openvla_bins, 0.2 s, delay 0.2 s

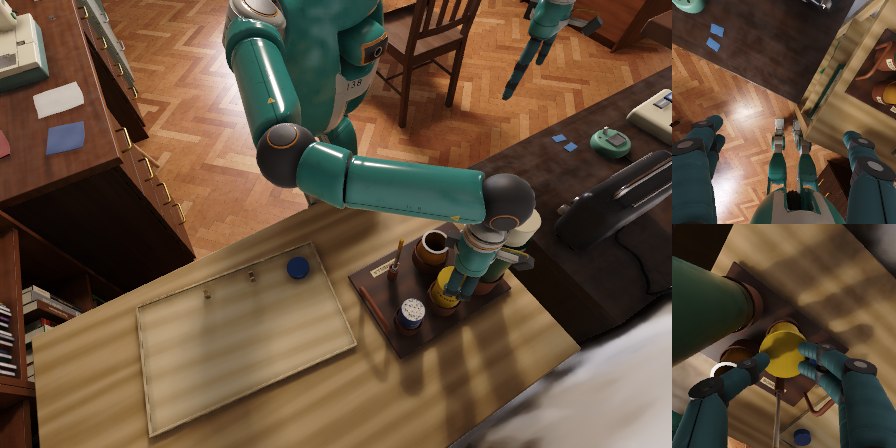R 226 98 638, 5 54 84, -36 79 -49, 30, tips 0 -24 145, 12 24 146, -12 23 146. L 389 -313 716, 3 54 84, -61 68 -41, 126, tips 0 75 145, 12 -74 147, -12 -74 147. Base. Camera 742, -3 -53 -84

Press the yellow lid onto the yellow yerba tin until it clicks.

128 130 131 128 128 128 65 128 128 128 128 128 128 128 129 128 128 128 128 128 128 128 255 128 128 128 128 128 128 128 128 128 128 128 128
